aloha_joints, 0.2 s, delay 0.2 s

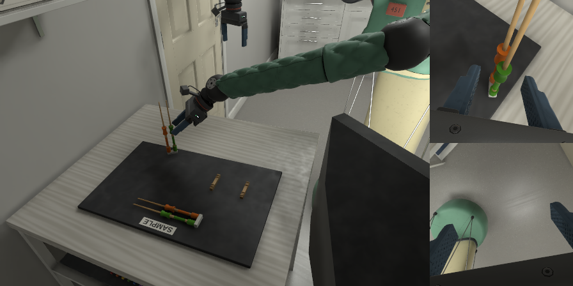R joints 1 122 -17 129 -72 59 -151, 511 -535 1098, 0 0 -100, 0 -100 0, 110. L joints 89 -5 -112 63 -128 33 63, 964 -361 945, 62 -45 -64, -59 -81 0, 50. Torso joints 730. Base. Camera 1372 388 1492, -49 -63 -60, -76 64 -6
[1.546, -0.095, -1.955, 1.093, -2.241, 0.571, 1.103, 0.45, 0.016, 2.130, -0.289, 2.248, -1.256, 1.032, -2.638, 1.00, 0.730, 0.000, 0.000, 0.000]

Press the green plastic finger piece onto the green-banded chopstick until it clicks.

[1.593, 0.009, -1.937, 1.318, -2.340, 0.658, 1.225, 1.00, 0.014, 2.129, -0.290, 2.247, -1.258, 1.031, -2.637, 1.00, 0.731, 0.000, 0.000, 0.000]
